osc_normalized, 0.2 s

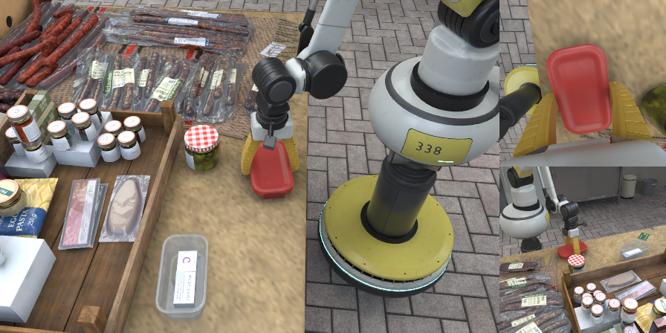R 295 -379 9, 0 0 -100, 35 -93 0, 94. Camera 976 -243 769, -66 -18 -73, -26 97 0

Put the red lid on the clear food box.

[0.007, -0.006, 0.136, 0.000, 0.000, 0.000, -0.60]
